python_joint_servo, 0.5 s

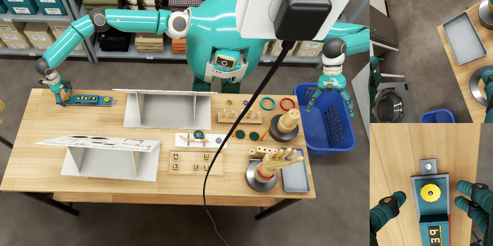R joints 62 105 -96 52 134 -68 134, 252 -780 915, 1 0 -100, -100 5 -1, 64, tips 0 -42 146, 12 40 147, -12 38 148. L joints 68 92 -23 127 -102 95 -68, 453 346 1171, 63 17 -76, -34 -82 -46, 126, tips 0 75 145, 12 -74 147, -12 -74 147. Torso joints 474. Base. Camera 961 -209 2066, -45 1 -89, -1 100 1
right.servo_j([1.081, 1.837, -1.681, 0.907, 2.336, -1.180, 2.338])
right.gripper.move(0.064)
right.move_thumb(0.000, -0.042, 0.146)
right.move_index(0.012, 0.040, 0.147)
right.move_middle(-0.012, 0.038, 0.148)
left.servo_j([1.193, 1.601, -0.398, 2.225, -1.782, 1.665, -1.188])
left.gripper.move(0.126)
left.move_thumb(0.000, 0.075, 0.145)
left.move_index(0.012, -0.074, 0.147)
left.move_middle(-0.012, -0.074, 0.147)
torso.move(0.474)
base.move(0.000, 0.000, 0.000)

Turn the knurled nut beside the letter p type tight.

right.servo_j([1.151, 2.011, -1.594, 1.129, 2.162, -1.189, 2.415])
right.gripper.move(0.075)
right.move_thumb(0.000, -0.047, 0.145)
right.move_index(0.012, 0.046, 0.146)
right.move_middle(-0.012, 0.046, 0.146)
left.servo_j([1.189, 1.604, -0.397, 2.226, -1.781, 1.662, -1.188])
